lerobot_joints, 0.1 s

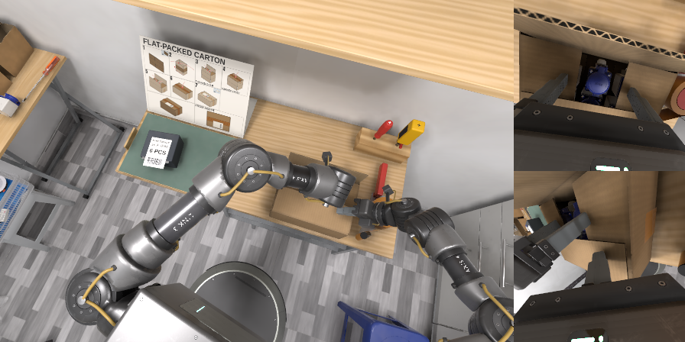R joints 97 32 -121 87 -30 36 -35, 558 -129 130, -15 65 -74, 17 -72 -67, 0. L joints 103 -13 -123 69 -62 10 8, 597 -30 121, 24 6 -97, 23 -97 0, 110. Torso joints 757. Base. Camera 256 17 1046, 29 17 -94, 51 -86 1
{"right_j1.pos": 97.0, "right_j2.pos": 32.1, "right_j3.pos": -120.7, "right_j4.pos": 86.8, "right_j5.pos": -29.9, "right_j6.pos": 36.4, "right_j7.pos": -35.3, "right_grip.pos": 0, "left_j1.pos": 102.9, "left_j2.pos": -13.5, "left_j3.pos": -122.8, "left_j4.pos": 69.1, "left_j5.pos": -62.2, "left_j6.pos": 10.2, "left_j7.pos": 7.9, "left_grip.pos": 100, "t1.pos": 756.9, "forward.pos": 0.0, "left.pos": 0.0, "turn_left.pos": 0.0}

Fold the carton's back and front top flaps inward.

{"right_j1.pos": 96.8, "right_j2.pos": 31.9, "right_j3.pos": -120.7, "right_j4.pos": 86.6, "right_j5.pos": -29.9, "right_j6.pos": 36.3, "right_j7.pos": -35.3, "right_grip.pos": 0, "left_j1.pos": 103.8, "left_j2.pos": -11.8, "left_j3.pos": -121.5, "left_j4.pos": 70.6, "left_j5.pos": -61.6, "left_j6.pos": 10.5, "left_j7.pos": 7.7, "left_grip.pos": 100, "t1.pos": 756.8, "forward.pos": 0.1, "left.pos": 0.0, "turn_left.pos": 0.0}
